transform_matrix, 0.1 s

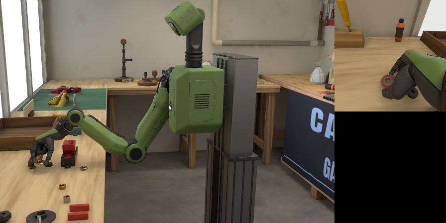R 627 -134 46, 23 39 -89, 86 -51 0, 23, tips 15 20 125, 15 73 125, 6 44 65, -10 42 57. Base. Camera 466 1325 565, -23 -95 -22, -97 23 1
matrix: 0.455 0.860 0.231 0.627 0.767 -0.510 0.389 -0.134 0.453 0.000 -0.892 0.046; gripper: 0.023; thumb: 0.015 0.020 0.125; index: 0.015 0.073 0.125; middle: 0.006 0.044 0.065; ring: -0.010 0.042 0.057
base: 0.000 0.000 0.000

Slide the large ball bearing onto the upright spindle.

matrix: 0.532 0.802 0.272 0.623 0.715 -0.598 0.362 -0.172 0.453 0.001 -0.891 0.078; gripper: 0.008; thumb: 0.016 0.028 0.124; index: 0.016 0.066 0.124; middle: 0.006 0.045 0.064
